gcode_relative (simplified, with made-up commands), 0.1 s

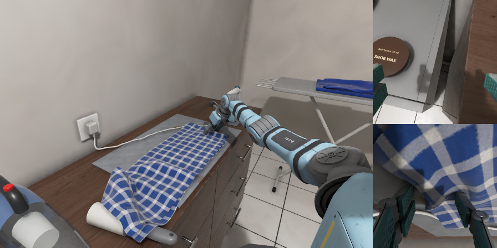R 395 -755 32, 38 -38 -84, 62 78 -8, 54. L 557 211 130, 68 0 -73, 0 -100 0, 120. Camera 229 183 512, 27 -86 -43, -95 -31 2

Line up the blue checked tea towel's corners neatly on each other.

T1 G91 G1 X2.3 Y3.0 Z0.6 A0.1 B0.8 C-0.3 S47.2
